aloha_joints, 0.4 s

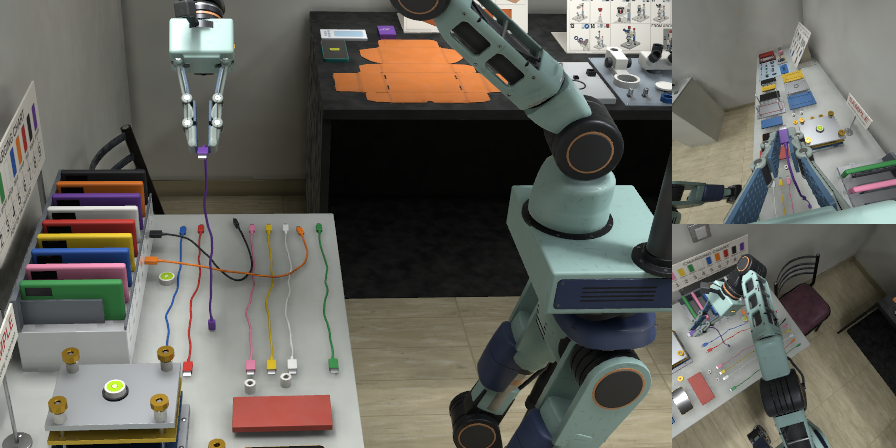R joints 4 44 -21 59 61 101 66, 621 63 426, -2 78 -62, 100 3 0, 15. Torso joints 419. Base. Camera 532 1285 1041, -8 -84 -53, -100 7 4
[0.071, 0.759, -0.362, 1.038, 1.067, 1.764, 1.156, 0.11, 0.419, 0.000, 0.000, 0.000]

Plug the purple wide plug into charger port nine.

[0.084, 0.699, -0.368, 1.080, 1.069, 1.772, 1.183, 0.00, 0.419, 0.000, 0.000, 0.000]
